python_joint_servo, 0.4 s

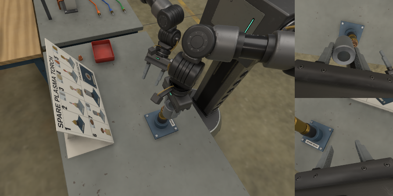R joints 94 13 -97 117 -72 -35 -18, 529 -8 975, 53 29 -80, 48 -88 0, 58. L joints 121 19 -120 87 -72 30 146, 577 200 1075, -1 0 -100, -16 -99 0, 51. Torso joints 738. Camera 849 409 1629, -33 -43 -84, -86 50 8
right.servo_j([1.644, 0.222, -1.695, 2.037, -1.252, -0.607, -0.317])
right.gripper.move(0.058)
left.servo_j([2.104, 0.332, -2.096, 1.518, -1.263, 0.524, 2.542])
left.gripper.move(0.051)
torso.move(0.738)

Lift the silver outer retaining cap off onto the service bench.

right.servo_j([1.643, 0.222, -1.695, 2.033, -1.250, -0.606, -0.321])
left.servo_j([2.056, 0.374, -2.224, 1.403, -1.194, 0.520, 2.090])
left.gripper.move(0.041)
